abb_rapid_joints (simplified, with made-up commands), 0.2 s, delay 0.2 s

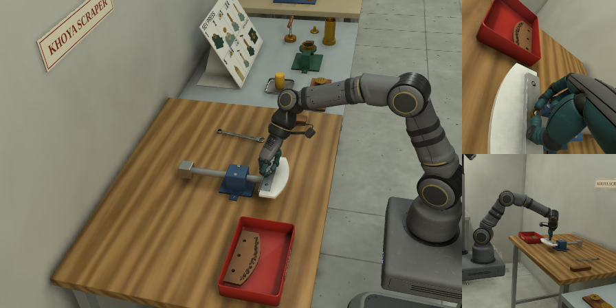R joints 23 22 11 92 36 59 -89, 515 -2 72, 0 0 -100, 50 86 0, 4, tips 12 27 90, 16 48 92, 6 38 52. Torso joints 461. Base. Camera 272 1031 1023, 25 -73 -63, -96 -28 -6
MoveAbsJ [23.0,21.7,11.5,92.4,36.3,59.4,-89.5], v10, fine, tool0;
g_MoveTo 3.9;
Set_thumb [11.6,26.8,90.4];
Set_index [15.9,48.3,92.4];
Set_middle [5.7,38.2,52.4];
Set_torso [461.4];
Set_base [0.0,0.0,0.0];

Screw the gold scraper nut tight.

MoveAbsJ [23.0,21.7,11.5,92.2,36.3,59.5,-89.2], v10, fine, tool0;
g_MoveTo 5.8;
Set_thumb [11.6,25.8,90.4];
Set_index [15.5,49.8,92.4];
Set_middle [5.7,38.2,52.3];
Set_base [0.0,-0.1,0.0];
